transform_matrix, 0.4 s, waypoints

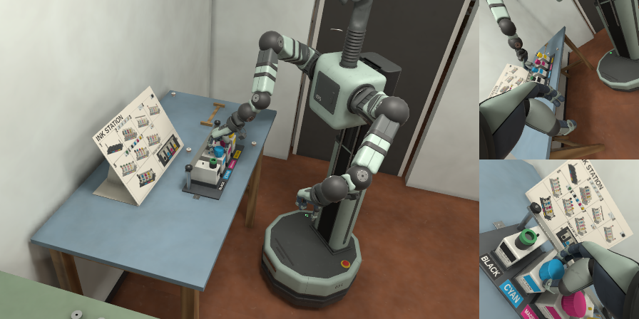R 549 -54 942, 0 0 -100, 85 -53 0, 33, tips 12 15 105, 20 61 105, 5 60 106, -9 36 47. L 454 430 1011, 0 0 -100, 0 100 0, 39, tips 13 -14 105, 20 -65 105, 5 -65 105, -8 -34 56. Base. Camera 1070 1144 1864, -37 -72 -59, -91 41 7
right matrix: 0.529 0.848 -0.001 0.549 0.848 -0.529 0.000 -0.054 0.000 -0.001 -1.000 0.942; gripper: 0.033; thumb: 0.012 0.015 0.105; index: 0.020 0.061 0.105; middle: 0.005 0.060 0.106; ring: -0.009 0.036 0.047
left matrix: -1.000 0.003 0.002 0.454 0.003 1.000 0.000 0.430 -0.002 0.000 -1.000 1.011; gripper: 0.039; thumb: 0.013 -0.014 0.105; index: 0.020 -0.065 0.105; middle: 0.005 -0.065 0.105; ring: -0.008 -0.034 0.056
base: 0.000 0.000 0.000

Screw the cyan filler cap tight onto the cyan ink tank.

right matrix: 0.560 0.828 -0.004 0.548 0.828 -0.560 -0.001 -0.053 -0.003 -0.003 -1.000 0.942; gripper: 0.036; thumb: 0.012 0.014 0.105; index: 0.020 0.063 0.106; middle: 0.005 0.062 0.106; ring: -0.009 0.035 0.048
left matrix: -1.000 0.005 0.007 0.454 0.005 1.000 0.002 0.429 -0.007 0.002 -1.000 1.011; gripper: 0.038; thumb: 0.014 -0.013 0.104
